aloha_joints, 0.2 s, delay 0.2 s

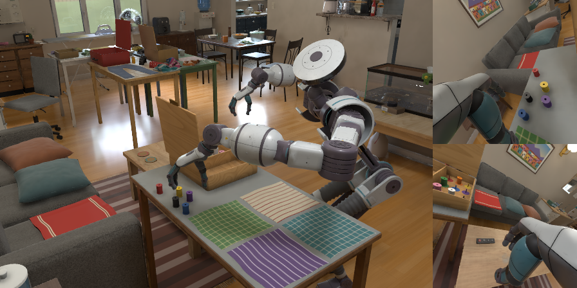R joints 129 118 -83 136 83 -62 21, 453 -525 140, 0 0 -100, 100 0 0, 59, tips 21 18 153, 30 97 155, 6 97 155. L joints 142 67 -100 105 76 -60 33, 801 355 154, 1 1 -100, -98 17 -1, 98, tips 22 1 153, 30 -117 155, 6 -117 155. Torso joints 264. Base. Camera 804 1726 915, -8 -91 -40, -100 10 -3
[2.470, 1.163, -1.747, 1.832, 1.335, -1.039, 0.574, 0.82, 0.022, 0.001, 0.153, 0.030, -0.117, 0.155, 0.006, -0.117, 0.155, 2.248, 2.054, -1.445, 2.375, 1.451, -1.083, 0.368, 0.49, 0.021, 0.018, 0.153, 0.030, 0.097, 0.155, 0.006, 0.097, 0.155, 0.264, 0.000, 0.000, 0.000]

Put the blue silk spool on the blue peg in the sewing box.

[2.450, 1.139, -1.748, 1.822, 1.313, -1.023, 0.595, 0.69, 0.022, -0.007, 0.153, 0.030, -0.109, 0.154, 0.006, -0.109, 0.155, 2.248, 2.055, -1.444, 2.375, 1.451, -1.082, 0.368, 0.50, 0.021, 0.018, 0.153, 0.030, 0.097, 0.155, 0.006, 0.098, 0.155, 0.264, 0.000, 0.000, 0.000]
